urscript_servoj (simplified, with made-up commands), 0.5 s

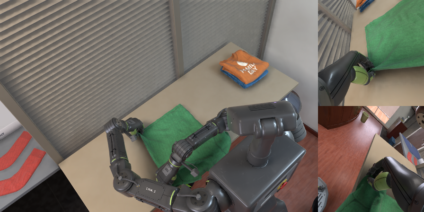R joints 53 -1 -79 103 49 -70 9, 285 196 27, 0 1 -100, 8 100 1, 0, tips 16 45 121, 22 58 125, 3 56 124, -12 52 122, -27 54 109. L joints 70 27 -72 54 103 -66 -62, 599 134 22, 1 0 -100, -19 98 0, 0, tips 17 -44 122, 22 -59 125, 4 -59 124, -13 -54 122, -28 -57 109. Torso joints 479. Base. Camera -174 439 1290, 52 -31 -79, -63 -77 -12
right: servoj([0.9165, -0.0090, -1.3733, 1.8018, 0.8485, -1.2209, 0.1620])
right: rq_move(255)
right: set_thumb([0.016, 0.045, 0.121])
right: set_index([0.022, 0.058, 0.125])
right: set_middle([0.003, 0.056, 0.124])
right: set_ring([-0.012, 0.052, 0.122])
right: set_little([-0.027, 0.054, 0.109])
left: servoj([1.2261, 0.4683, -1.2618, 0.9467, 1.7939, -1.1468, -1.0874])
left: rq_move(255)
left: set_thumb([0.017, -0.044, 0.122])
left: set_index([0.022, -0.059, 0.125])
left: set_middle([0.004, -0.059, 0.124])
left: set_ring([-0.013, -0.054, 0.122])
left: set_little([-0.028, -0.057, 0.109])
set_torso([0.479])
set_base([0.000, 0.000, 0.0000])

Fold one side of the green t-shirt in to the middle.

right: servoj([0.9171, -0.0121, -1.3736, 1.8017, 0.8489, -1.2225, 0.1642])
right: rq_move(254)
right: set_thumb([0.018, 0.061, 0.114])
right: set_index([0.020, 0.045, 0.120])
right: set_middle([0.004, 0.050, 0.121])
right: set_ring([-0.012, 0.053, 0.122])
left: servoj([1.2284, 0.4631, -1.2615, 0.9397, 1.7938, -1.1484, -1.0896])
left: set_thumb([0.018, -0.063, 0.112])
left: set_index([0.020, -0.045, 0.120])
left: set_middle([0.005, -0.053, 0.122])
set_base([0.000, 0.000, -0.0001])
